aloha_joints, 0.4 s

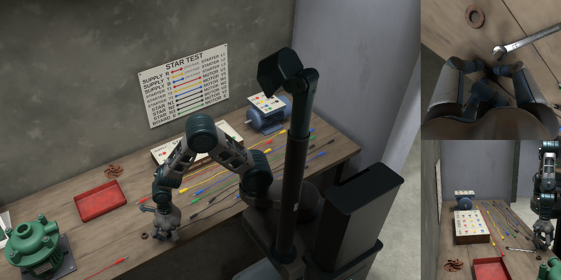R joints -48 -20 32 122 -1 25 158, 294 435 778, 0 2 -100, 1 -100 -2, 0, tips 0 -34 158, 20 0 158, 0 -23 98, -20 0 157. Torso joints 565. Base. Camera -532 624 2006, 67 -32 -67, -49 -87 -7
[-0.835, -0.352, 0.560, 2.121, -0.009, 0.440, 2.749, 0.00, 0.000, -0.034, 0.158, 0.020, 0.000, 0.158, 0.000, -0.023, 0.098, -0.020, 0.000, 0.157, 0.565, 0.000, 0.000, 0.000]

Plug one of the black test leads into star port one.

[-0.837, -0.351, 0.577, 2.113, -0.004, 0.439, 2.748, 0.00, 0.000, -0.038, 0.158, 0.020, 0.000, 0.158, 0.000, -0.023, 0.099, -0.020, 0.000, 0.158, 0.565, 0.000, 0.000, 0.000]
